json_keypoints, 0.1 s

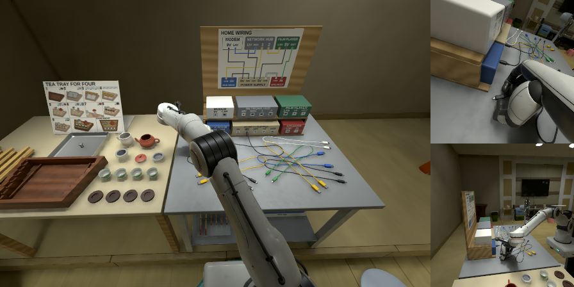R 761 198 5, 31 -4 -95, -12 -99 0, 12, tips 25 43 154, 25 91 157, 9 62 105, -14 57 94, -30 55 84. Base. Head -2 42. Camera 26 155 651, 74 -3 -67, -3 -100 0
{"arm": {"points": [724.1, 202.7, 118.9, 762.7, 213.9, 4.7, 758.8, 182.2, 4.7], "thumb": [24.6, 43.0, 154.3], "index": [25.1, 90.5, 157.1], "middle": [9.3, 62.0, 105.4], "ring": [-14.0, 57.0, 94.1], "little": [-30.1, 55.3, 84.5]}, "base": [0.0, 0.0, 0.000], "head": [-0.034, 0.732]}

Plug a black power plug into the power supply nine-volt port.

{"arm": {"points": [723.8, 204.0, 117.6, 762.4, 214.6, 3.3, 758.4, 182.7, 3.5], "thumb": [24.7, 43.3, 154.9], "index": [25.0, 90.5, 157.0], "middle": [9.3, 62.0, 105.6], "ring": [-14.0, 57.2, 93.2], "little": [-30.1, 55.2, 84.3]}}
